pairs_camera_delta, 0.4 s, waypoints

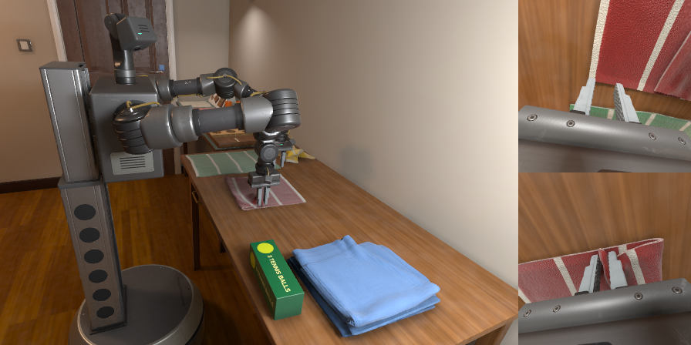R 12 110 1153, -6 91 41, -93 9 -34, 14. L 85 -37 1386, -6 91 41, -94 8 -32, 30. Base. Camera 1353, 6 -91 -41

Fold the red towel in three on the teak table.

R: position x=+0 y=+0 z=+0 grip=-9 | L: position x=+0 y=+0 z=+0 rotation rx=+0.1 ry=+0.1 rz=-0.1 | base forward=+0 left=+0 turn_left=+0.0
